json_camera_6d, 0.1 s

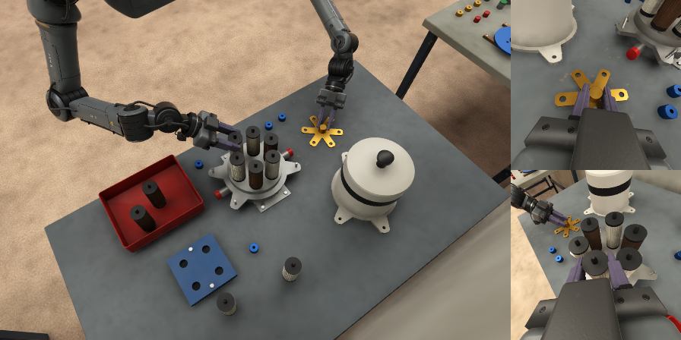R -60 -88 979, 83 25 50, 3 88 -48, 42. L 242 -157 1181, -25 96 13, -95 -27 16, 25. Base. Camera 994, -1 -48 -88
{"right": {"position": [-0.060, -0.088, 0.979], "rotation": [0.560, -0.410, -0.720, 0.029, 0.878, -0.478], "gripper": 0.042}, "left": {"position": [0.242, -0.157, 1.181], "rotation": [-0.188, 0.087, -0.978, -0.949, -0.271, 0.159], "gripper": 0.025}, "base": [0.000, 0.000, 0.000]}

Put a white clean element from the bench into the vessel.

{"right": {"position": [-0.061, -0.083, 0.989], "rotation": [0.559, -0.409, -0.721, 0.027, 0.879, -0.477], "gripper": 0.033}, "left": {"position": [0.242, -0.157, 1.182], "rotation": [-0.186, 0.089, -0.978, -0.950, -0.271, 0.156], "gripper": 0.000}, "base": [0.000, 0.000, 0.000]}
